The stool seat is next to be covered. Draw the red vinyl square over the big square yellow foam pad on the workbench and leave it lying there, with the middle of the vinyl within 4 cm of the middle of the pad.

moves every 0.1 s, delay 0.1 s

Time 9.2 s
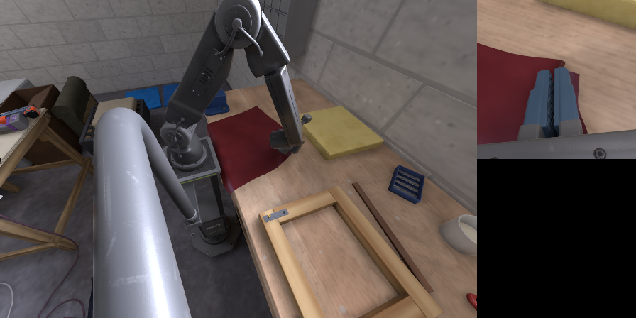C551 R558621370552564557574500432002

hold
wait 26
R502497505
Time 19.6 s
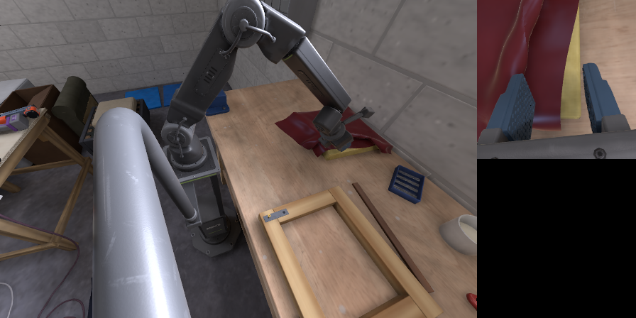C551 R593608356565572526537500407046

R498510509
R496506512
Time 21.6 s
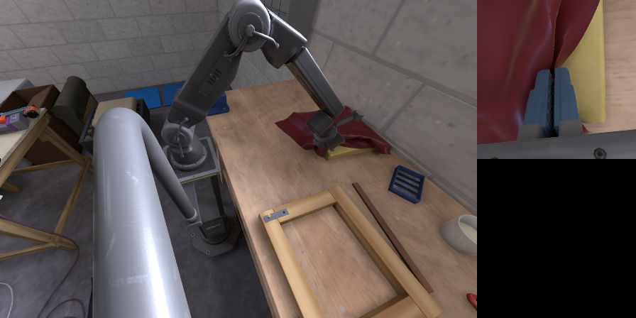C551 R592613360565571527537501407002

R501502499
hold
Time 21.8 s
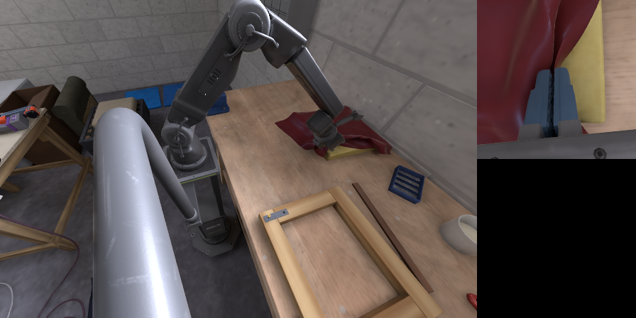C551 R592613360565572526537500407002

hold
hold
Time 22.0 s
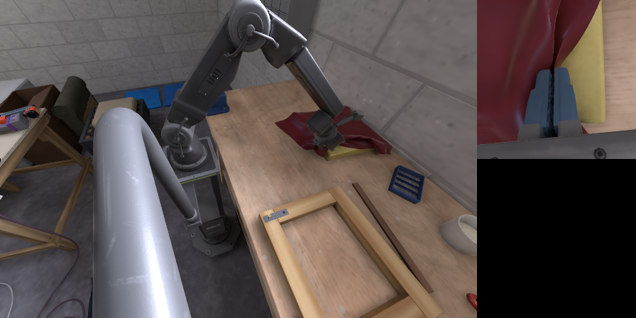C551 R592613360565572526537500407002

R501496497
R501490495
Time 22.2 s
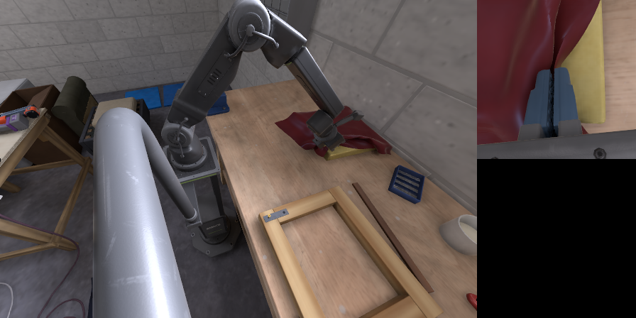C551 R592613360565572526537500407002

R503485489500501500500
R506483482500503500500
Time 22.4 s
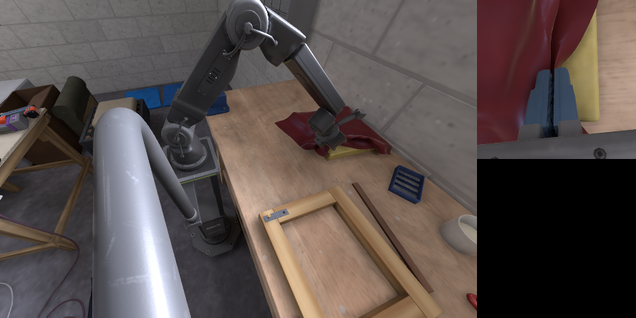C551 R592610359565572526537500407002

R508487475500504500500
R509494472500505500500
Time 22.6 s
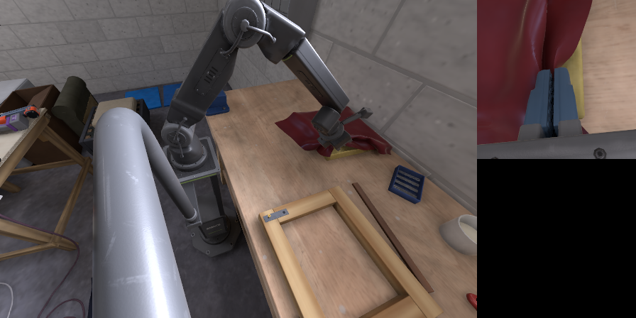C551 R593607355565572524535500406002

R510503471500505500500
R509510472500505500500
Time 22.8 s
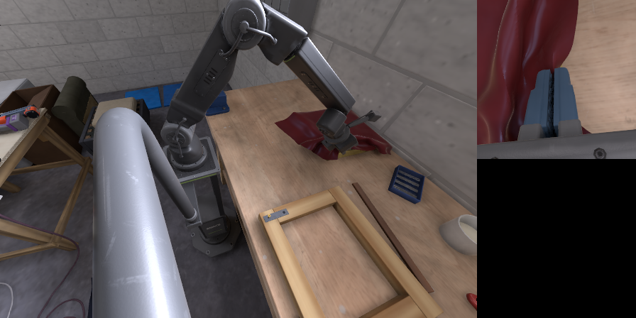C551 R595606349566572522531500405002

R507517478500505500500
R505522484
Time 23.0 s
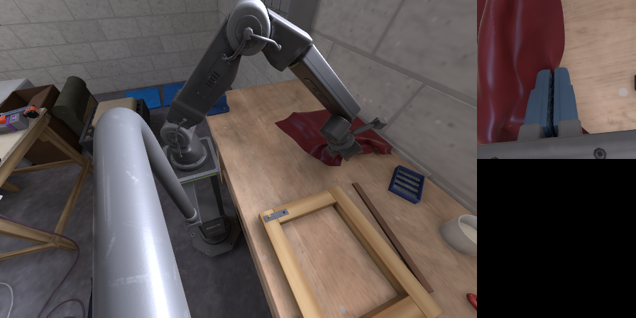C551 R597609343567572520528500404002

R503521491499502500500
R501517497
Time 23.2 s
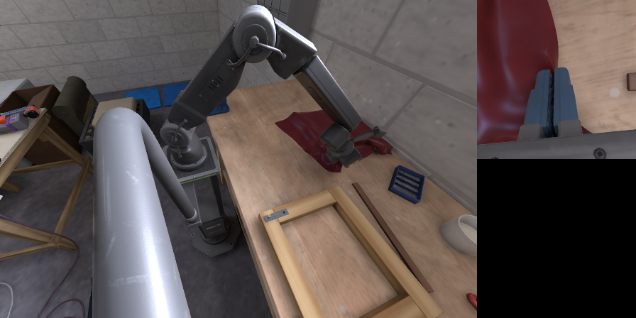C551 R598614340567572518526500404002

R500509500500501500500
R500503499
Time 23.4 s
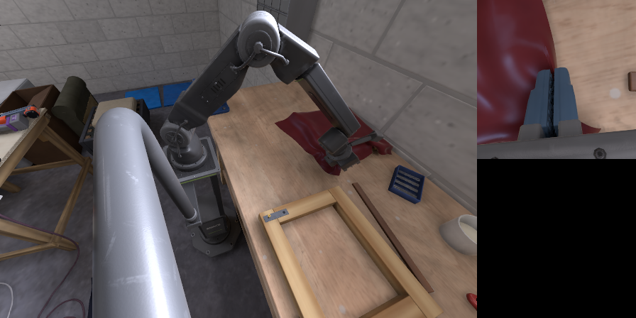C551 R598617340567572518526500403002

hold
hold
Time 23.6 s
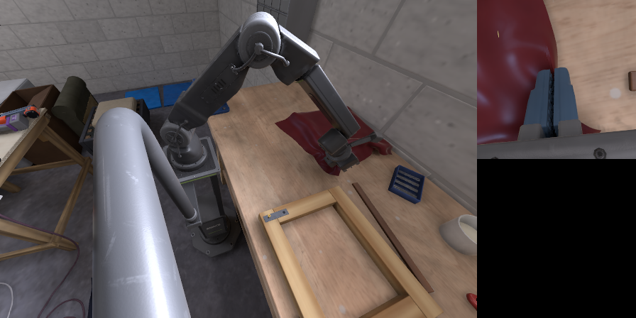C551 R598617340567572518525500403002

hold
hold
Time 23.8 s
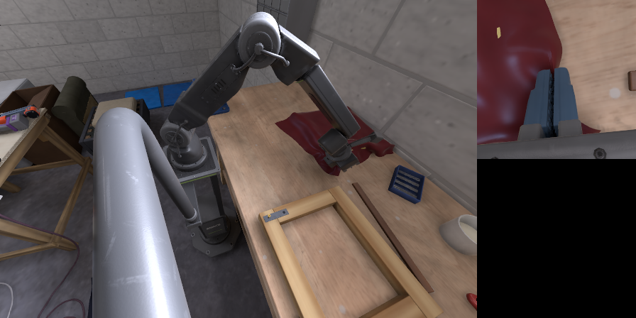C551 R598617340567572518525500403002

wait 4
R500500500500500500528
hold
hold
hold
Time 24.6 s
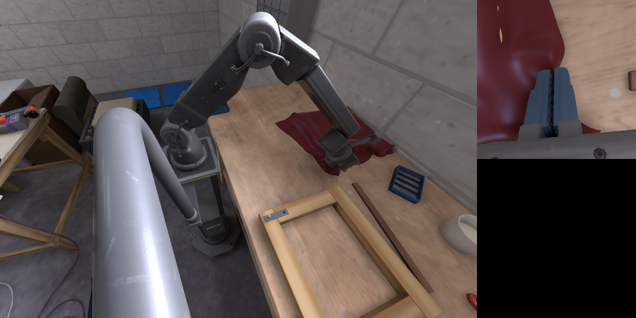C551 R598617340567572518525500403002

hold
hold
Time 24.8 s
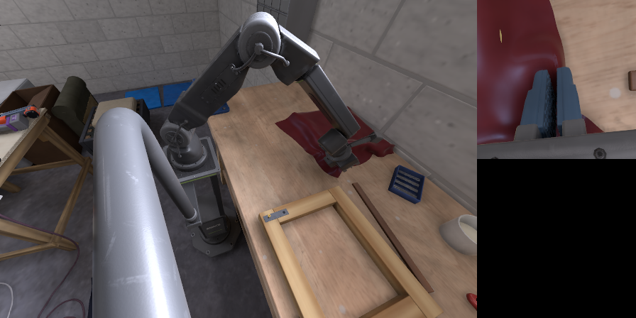C551 R598617340567572518525500403011

hold
hold
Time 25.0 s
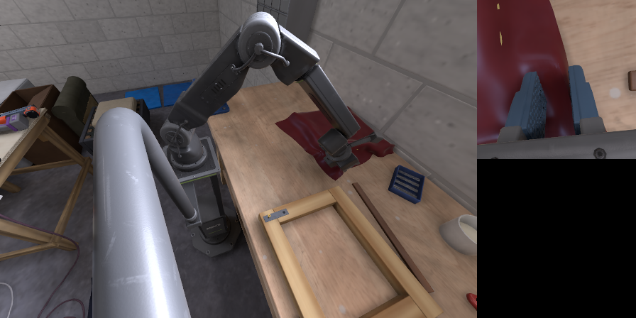C551 R598617340567572518525500403029

hold
R500495500500499499500
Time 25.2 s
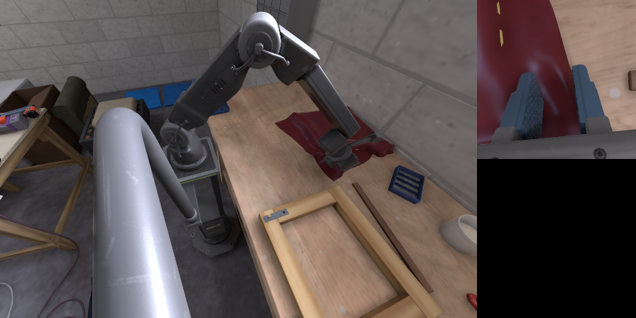C551 R598617340567572518525500403030

R499488501
R498478501501498498500
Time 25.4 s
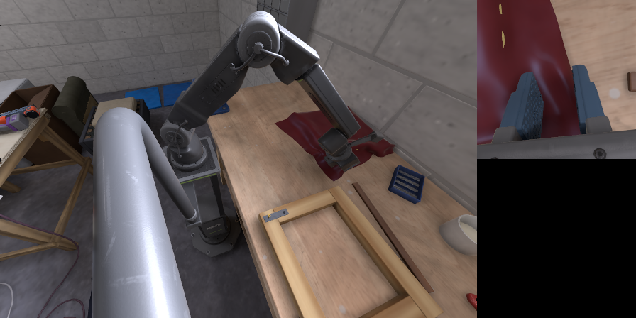C551 R598616340568572518526500403030

R498469504502497497500
R499461506502497496500
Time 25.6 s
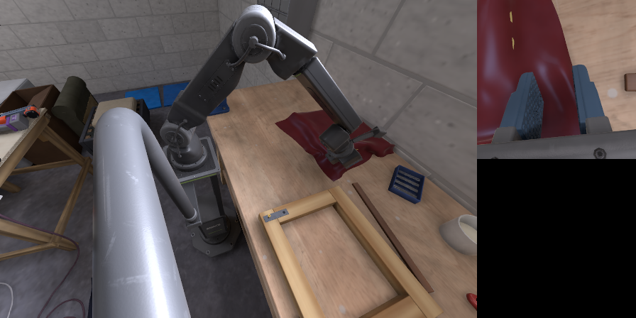C551 R598611340568570520528500404030

R500455511501497495500
R501453516501496495500
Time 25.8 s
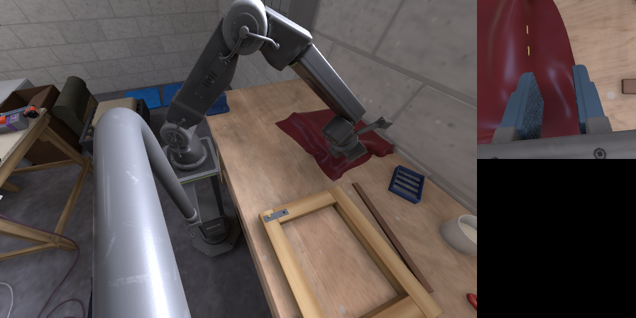C551 R598602342570568522530501404030

R502454520502496495500
R503457524502496495500
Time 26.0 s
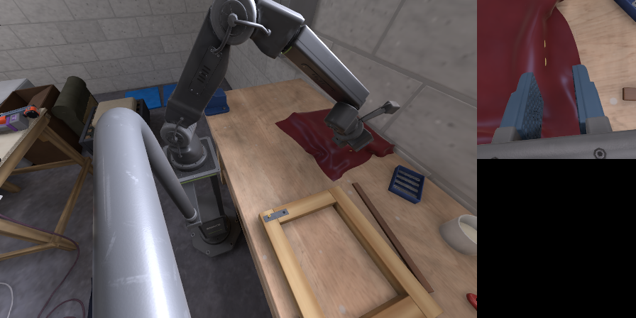C551 R598592345572565525532500405030

R504459526502496495500
R504465526502496495500
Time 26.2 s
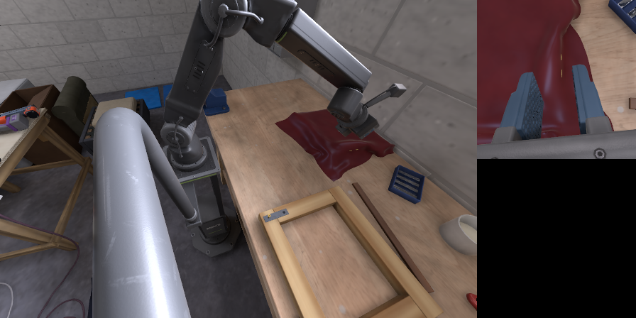C551 R599581352574561528536500407030

R504471524501497496500
R504480518501498497500
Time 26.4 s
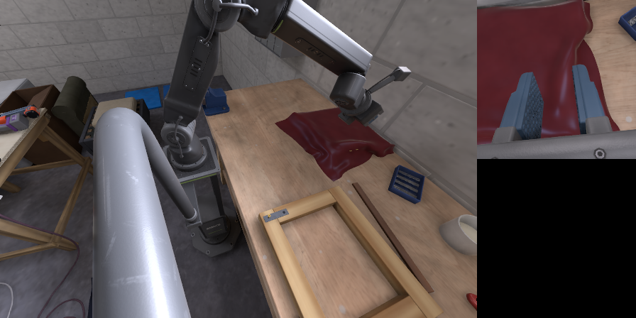C551 R599576356575559530537500407030

R503487512
R501494506
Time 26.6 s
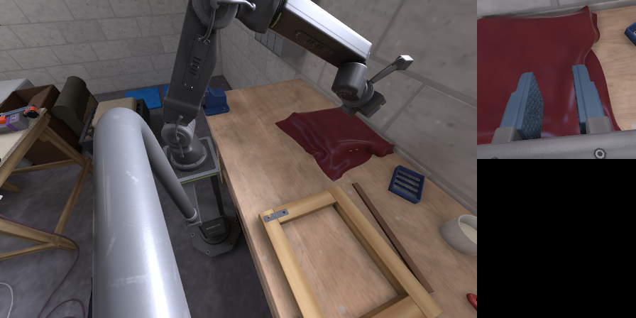C551 R600573359575558531538500408030

hold
hold
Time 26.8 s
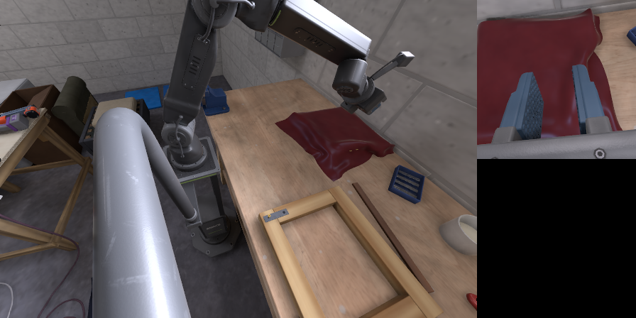C551 R600572360575558532539500408030

hold
hold
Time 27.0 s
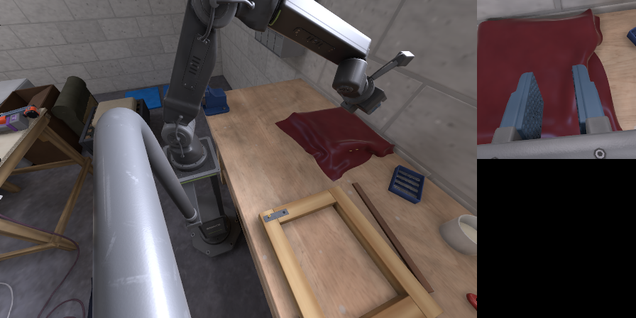C551 R600572360575558532539500408030

hold
hold
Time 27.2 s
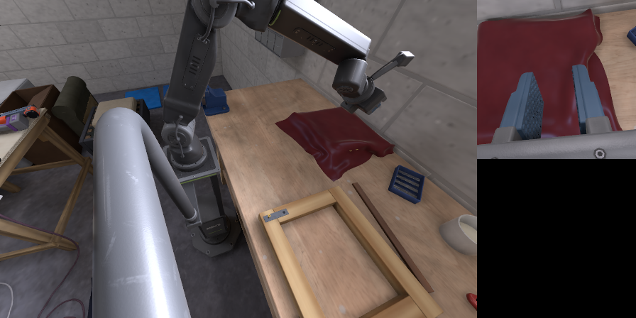C551 R600572360575558532538500408030

hold
hold
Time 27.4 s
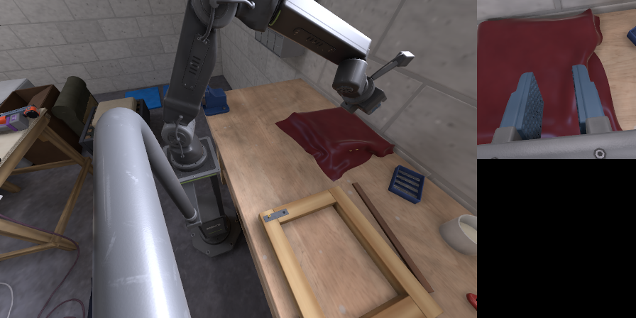C551 R600572360575558532538500408030

hold
hold
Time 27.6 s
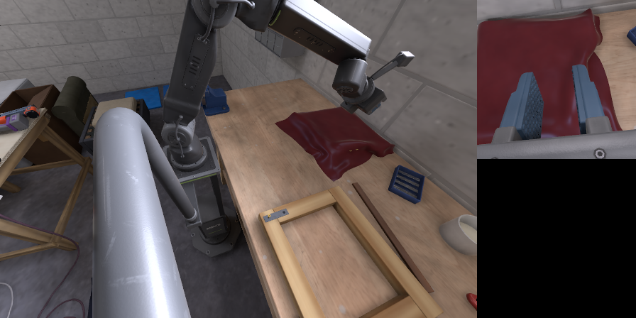C551 R600572360575558532538500408030

done
